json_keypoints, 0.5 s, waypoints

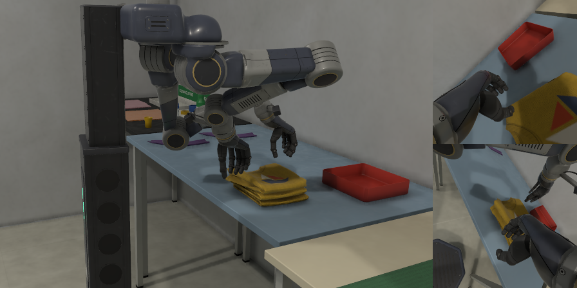R 251 35 112, 0 -1 -100, 73 68 0, 37, tips 15 21 124, 21 73 125, 4 74 125, -13 74 122, -28 76 109. L 500 178 113, 0 0 -100, -100 -10 0, 39, tips 15 -20 124, 21 -73 125, 4 -74 125, -12 -74 121, -28 -77 109. Base. Camera -248 -1291 564, 32 92 -25, 95 -32 2
{"right": {"points": [251.0, 35.4, 232.0, 230.4, 15.3, 112.1, 271.9, 54.3, 111.9], "thumb": [15.0, 21.4, 123.8], "index": [20.9, 72.8, 125.2], "middle": [4.1, 74.0, 125.1], "ring": [-12.7, 74.4, 121.5], "little": [-27.8, 76.1, 109.1]}, "left": {"points": [500.7, 177.9, 233.1, 470.7, 175.0, 113.2, 529.8, 180.7, 113.0], "thumb": [15.1, -19.6, 124.1], "index": [21.0, -73.4, 125.3], "middle": [4.4, -74.5, 125.1], "ring": [-12.2, -74.1, 121.3], "little": [-27.5, -76.6, 109.5]}, "base": [0.0, 0.0, 0.000]}

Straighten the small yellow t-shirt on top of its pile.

{"right": {"points": [284.6, 86.9, 240.7, 272.1, 60.7, 120.7, 297.3, 112.9, 120.7], "thumb": [15.0, 20.2, 123.8], "index": [20.9, 73.4, 125.1], "middle": [4.1, 72.6, 125.2], "ring": [-12.7, 74.2, 121.5], "little": [-27.7, 75.9, 109.1]}, "left": {"points": [493.8, 184.0, 233.6, 467.9, 196.9, 113.6, 519.5, 170.8, 113.6], "thumb": [15.1, -20.3, 125.2], "index": [21.0, -73.3, 125.6], "middle": [4.4, -74.2, 125.0], "ring": [-12.3, -74.2, 121.3], "little": [-27.5, -76.0, 108.4]}, "base": [0.1, 0.1, 0.000]}
